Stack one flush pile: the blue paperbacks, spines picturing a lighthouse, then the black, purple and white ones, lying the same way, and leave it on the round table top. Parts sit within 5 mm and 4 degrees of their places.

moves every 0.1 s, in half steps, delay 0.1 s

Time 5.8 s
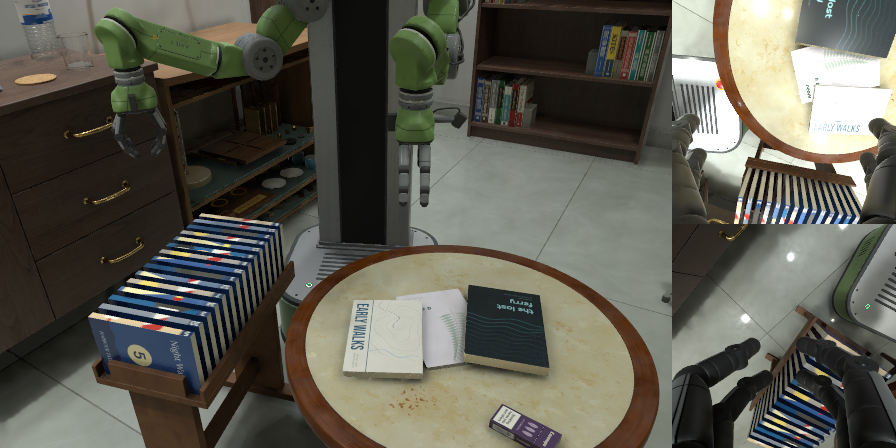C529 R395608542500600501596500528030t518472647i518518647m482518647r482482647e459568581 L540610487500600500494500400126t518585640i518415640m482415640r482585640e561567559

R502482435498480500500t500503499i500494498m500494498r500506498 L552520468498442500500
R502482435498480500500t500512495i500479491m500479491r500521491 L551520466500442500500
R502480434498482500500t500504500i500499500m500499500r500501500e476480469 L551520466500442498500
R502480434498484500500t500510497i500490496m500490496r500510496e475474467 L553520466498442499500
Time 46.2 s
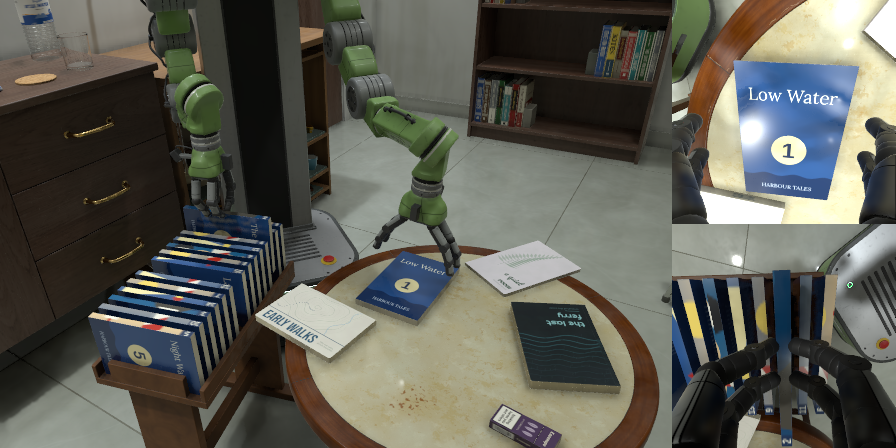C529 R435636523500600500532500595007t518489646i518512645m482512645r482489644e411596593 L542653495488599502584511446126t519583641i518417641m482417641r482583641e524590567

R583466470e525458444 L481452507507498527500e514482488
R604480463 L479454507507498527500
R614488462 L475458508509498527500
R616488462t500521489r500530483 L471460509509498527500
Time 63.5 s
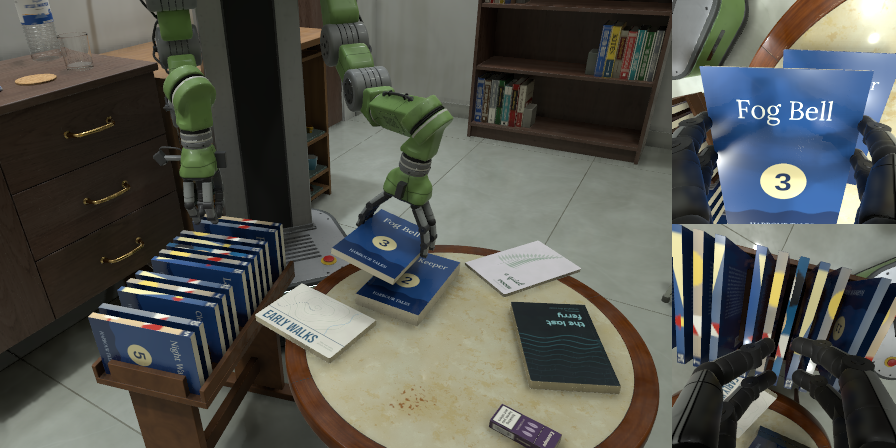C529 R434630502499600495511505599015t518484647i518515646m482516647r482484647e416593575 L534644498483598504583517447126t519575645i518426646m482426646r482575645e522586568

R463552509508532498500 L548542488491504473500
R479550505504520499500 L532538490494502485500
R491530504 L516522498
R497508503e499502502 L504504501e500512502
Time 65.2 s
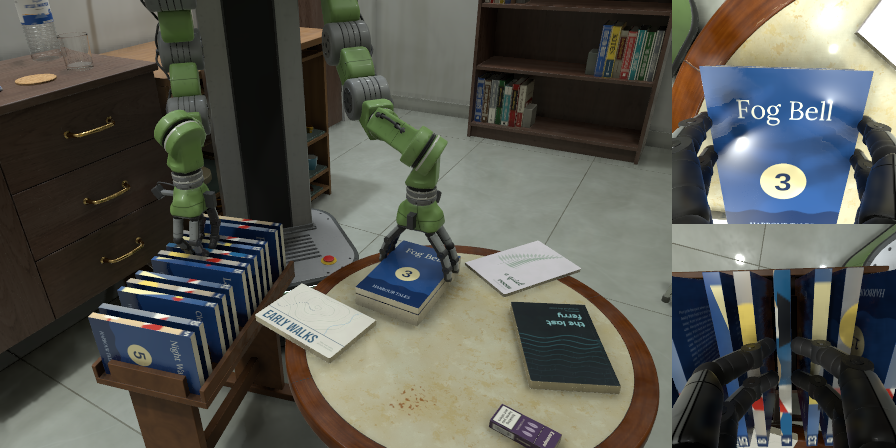C529 R429650503500600499532500595012t518486647i518514646m482514647r482487646e414601577 L544660495500600500583500445126t519575645i518426646m482426646r482575645e521592569

R499510504t500505497i500492497m500491496r500506498 L500500500t500502500i500499500m500499500r500501500
Rt500514493i500478490m500477490r500518492 Lt500502500i500499500m500499500r500501500
Rt500522487i500467481m500466481r500529484 Lt500502499i500499499m500499499r500502499
Rt500524487i500466480m500465480r500532482 Lt500506496i500493496m500493496r500507496
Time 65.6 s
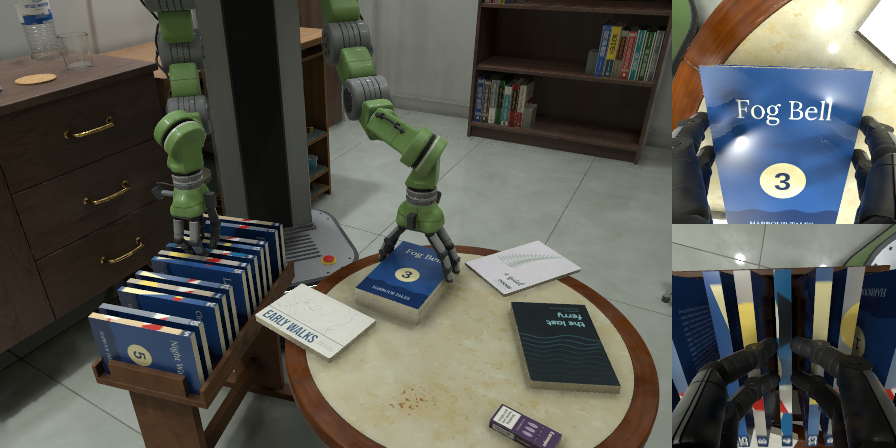C529 R429650502500600499532500595009t518488647i518513646m482513646r482488645e414601577 L544660495500600499583500445126t519578645i518423645m482423645r482577645e521592569

Rm500467480 Li500494496m500494496r500506496
Rt500523487i500468481r500531482 Li500495497r500504497
Lr500501499
Lt500499500
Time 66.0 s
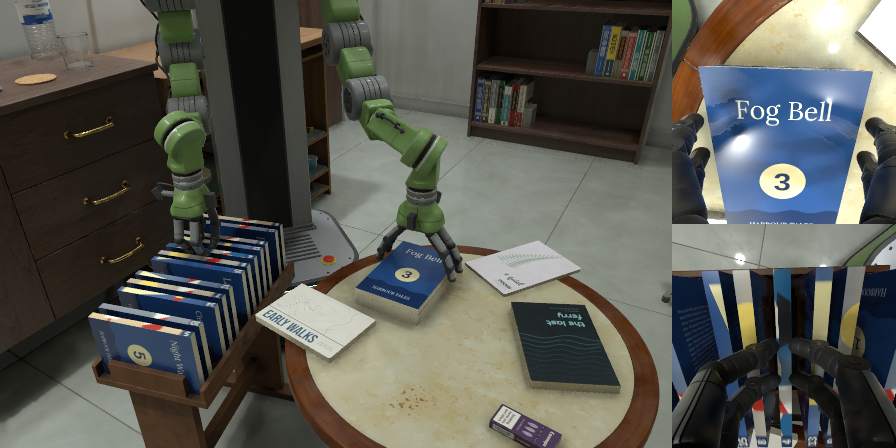C529 R429650503500600499532500595007t518489646i518512646m482512646r482489645e414601577 L544660495499600499583500445126t519583641i518417642m482417642r482583641e522592569

Lt500499501
R499498504 L500490500
R499484504 L500474500m500501500
R500466502 L499460502501500506500
R500452500 L499452504503498514500
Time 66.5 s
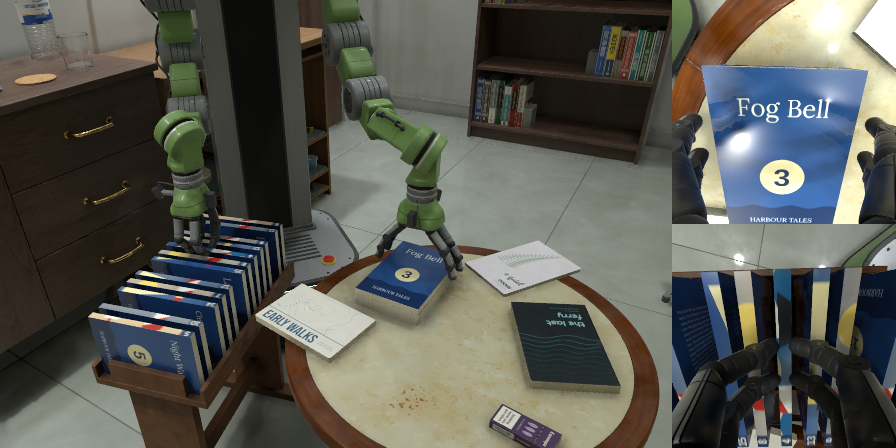C529 R429648503500600500532500595007t518489646i518512646m482512646r482489645e414600577 L544656495499600499583500445126t519583642i518417641m482417641r482583641e522591569

R500444502 L497446503505498519500
R500436502 L492442502506498523500
R502424500e503452487 L489440505507498527500e515476486
R506414499e502468491 L481442507507496529500e524466481
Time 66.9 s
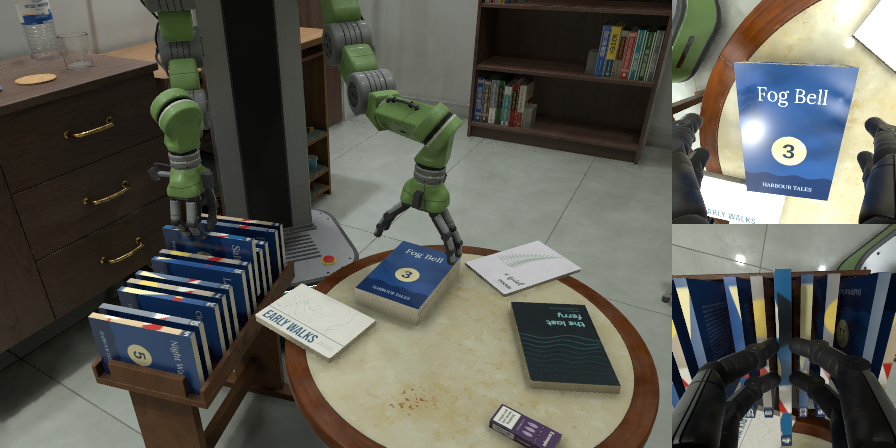C529 R429637503500600500532500595007t518489646i518512646m482512646r482489645e414596576 L543646495487599502583512446126t519583642i518417641m482418641r482583641e525586567

R525410492 L477448508510496530500
R553414480 L471452509510498530500
R571418478500494502500 L468458512508498531500
R571424480496486501500 L464462513508496531500
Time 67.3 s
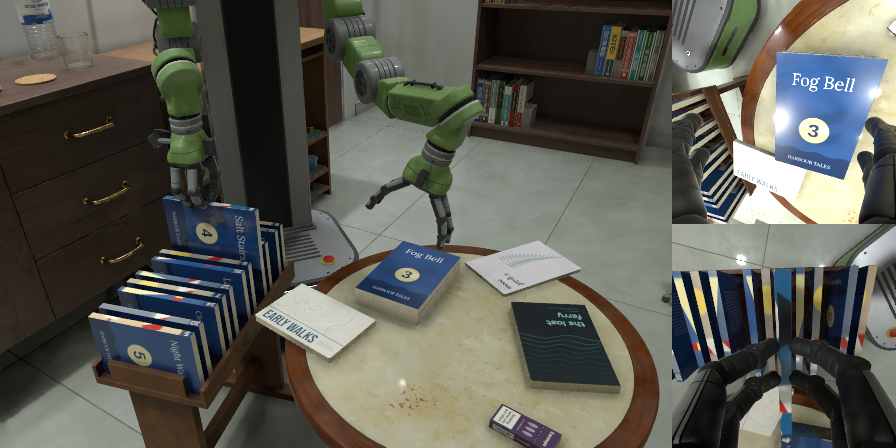C529 R435619501500600500532500595007t518489646i518512646m482512646r482489645e417584570 L537635497466594507579533449126t519583642i518417641m482418641r482583641e529579564

R560438485494472500500 L460468514508496533500
R542460495490456502500 L456472515508496533500
R532474502488448503500 L455476516508496531500
R529480507488444501500 L455480516508498531500
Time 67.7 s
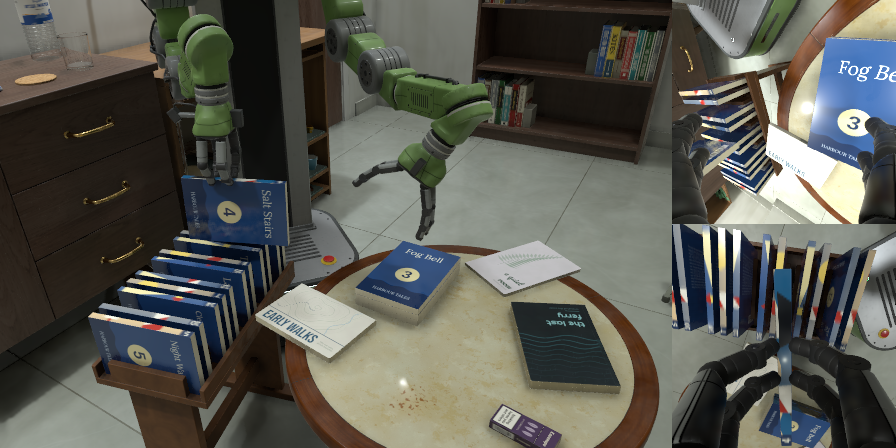C529 R448606497498600496511505599007t518489646i518512646m482512646r482489645e421574566 L528627500445583511571553453126t519583642i518417641m482418641r482583641e531574563

R525484510486444502500 L453484516508498531500
R525486510486444503500e501518512 L452484514508496531500
R523486511488444503500 L453484516508496531500
R523486511488446503500 L453484516508496531500
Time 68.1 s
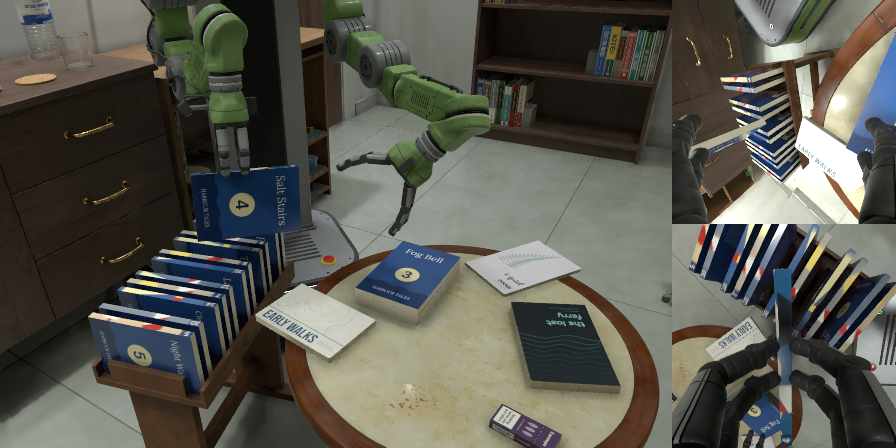C529 R454603499500599485469514594007t518489646i518512646m482512646r482489645e422576569 L518623503427567513558570458126t519583642i518417641m482418641r482583641e531571564

R524486512488446503500 L449484517508498531500
R524488512488444503500 L449482517508498531500e493510504
R523486511488444503500e498514509 L449484517507496529500e490518511
R523486511488444503500e500516506 L447484518507496529500e487520514
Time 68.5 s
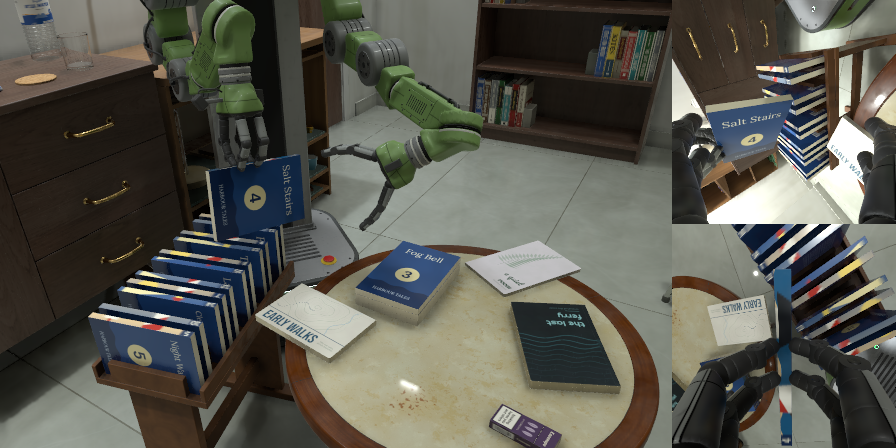C529 R459600501505597478433520571007t518489646i518512646m482512646r482489645e422577572 L506619506414548515541584464126t519583642i518417641m482418641r482583641e530571565

R526486512486446503500 L449484517505498528500e485516512
R526486514488446503500 L453486516504498524500e485514512
R526486512490452502500 L460486514504498517500e486514512
R523486511492460500500 L466488513503498514500e486518512
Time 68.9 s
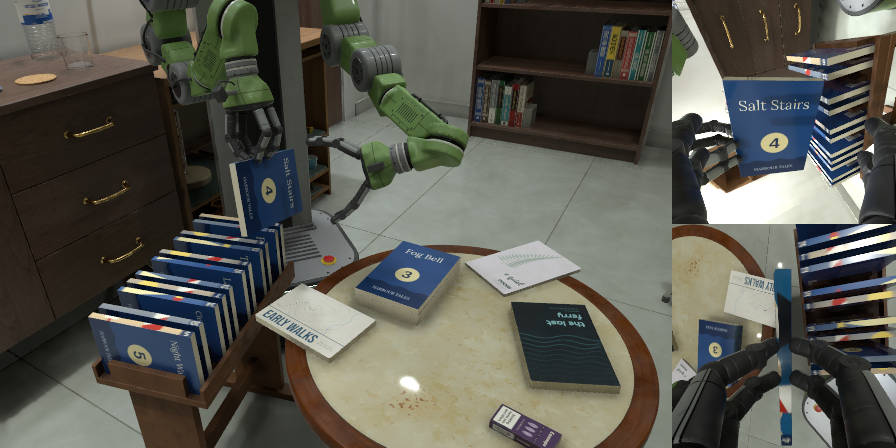C529 R465598503513595472409522535007t518489646i518512646m482512646r482489645e421579575 L495615509406530514524592469126t519583642i518417641m482418641r482583641e526575569

R516490506494474500500 L475492508502500510500e490516509
Le496508501
R500498502500498500500 L499498502500500502500
hold
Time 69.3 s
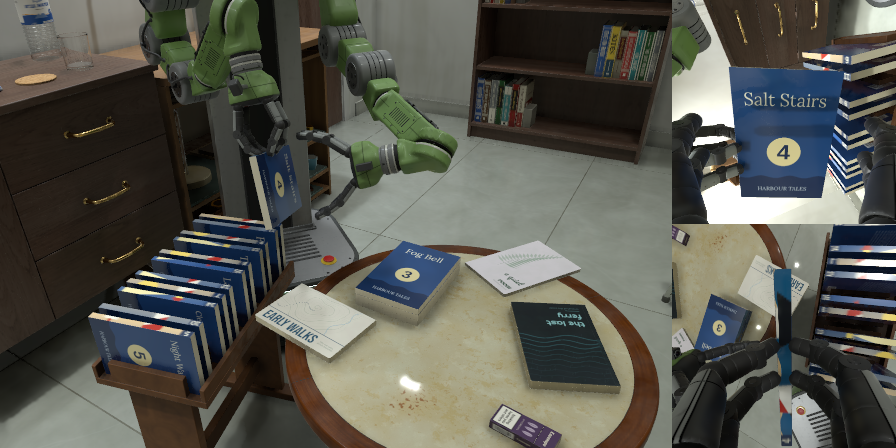C529 R469596504518594471404523515007t518489646i518512646m482512646r482489645e421579575 L490614511404523515518594471126t519583642i518417641m482418641r482583641e524578571

hold
R499496502 L476506504
L454512506499500502500
L451514509
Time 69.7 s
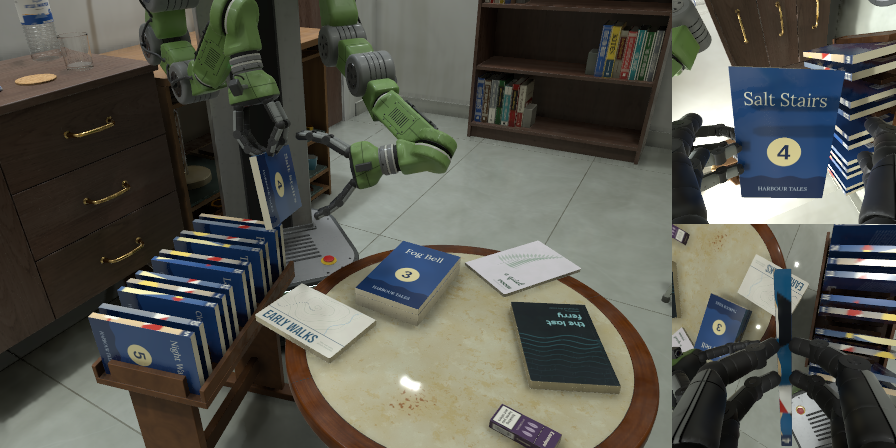C529 R469596504518594472404522515007t518489646i518512646m482512646r482489645e421579575 L488614511404522515517594471126t519583642i518417641m482418641r482583641e523579572

L454512508499502502500
L462508506
L474506505t500497502i500504502m500501501r500498502
L486504503t500491505i500509505m500506504r500492505
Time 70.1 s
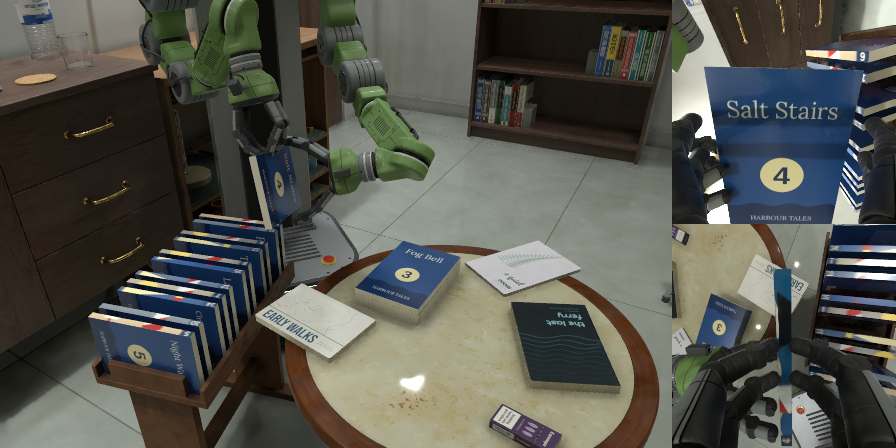C529 R469596504518594472404522515007t518489646i518512646m482512646r482489645e421579575 L477617512403521516516594470126t519583642i518417641m482418641r482583641e518583574

R499498502498500500500 Lt500488504i500513505m500510505r500488505
Lt500489503i500512504m500511505r500486504
Lt500497500i500499499m500501500r500493501
Lt500495502i500514505m500513505r500488505
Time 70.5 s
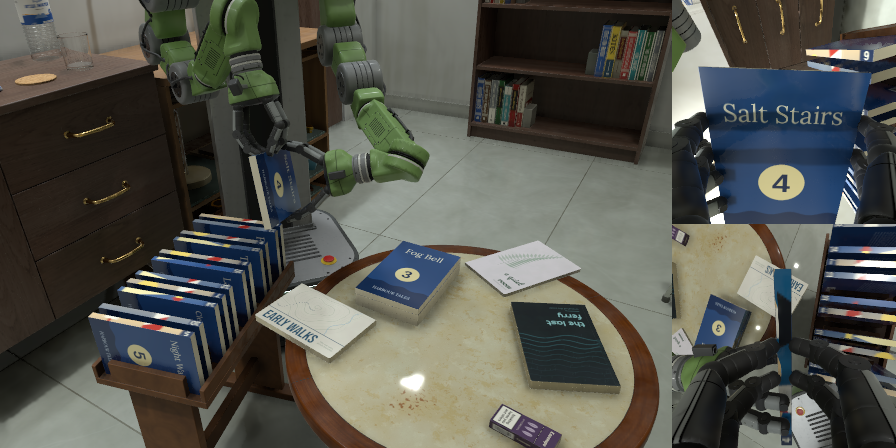C529 R469596504517594471404522515007t518489646i518512646m482512646r482489645e421579575 L476618512403521515515594470126t519574645i518423644m482422644r482574645e518584574

L499498502t500485505i500531508m500530508r500472508
R500498502 Lt500476506i500546508m500544508r500459507
R500498502t500517491i500474486m500473486r500524487 Lt500475505i500542507m500541507r500458506
Rt500506498i500491497m500490497r500509497 Lt500474505m500539506
Rt500499500i500501500m500501500r500499500
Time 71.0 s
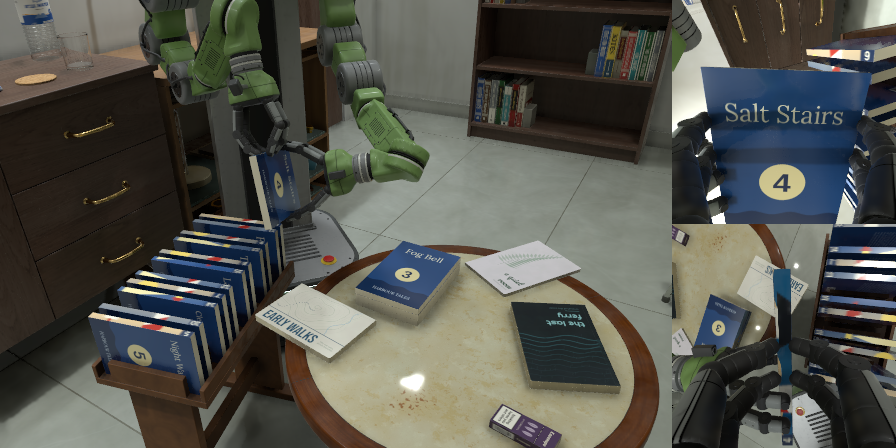C529 R469596504517594471404522514008t518489646i518512646m482513646r482489645e421579575 L476617512403521515515594470126t519574646i518426646m482425645r482574646e518584575

Rt500499500i500501500r500499500 Lr500458506
Rt500499499i500501499m500501499r500498499
Rt500498499i500501499m500501499r500498499
Rt500497500i500502500m500502500r500497500
Ri500502500m500502499r500498500
R499494502
